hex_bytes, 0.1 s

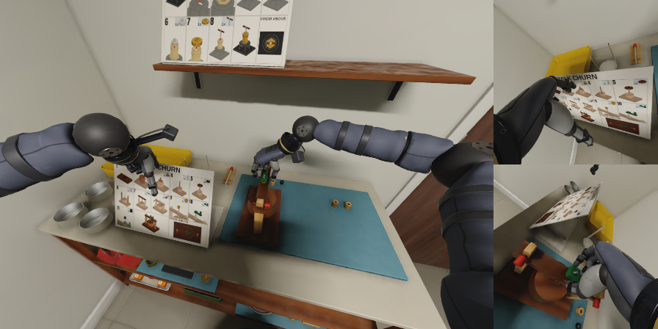R 63 409 433, 1 100 2, -98 1 21, 20, tips 15 23 124, 15 71 125, 7 43 73, -10 41 65, -22 40 58. L -270 332 349, 0 100 0, 41 0 -91, 96, tips 15 13 123, 24 -106 124, 6 -106 125, -10 -40 66, -21 -39 59. Base. Camera 648, 0 63 78, 100 0 0

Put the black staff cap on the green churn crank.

7FD7FF780800800800CAE8008008008008008008008008008007F3800800800800800800800800800800000800800800800800800800800800800800800800800800800800800
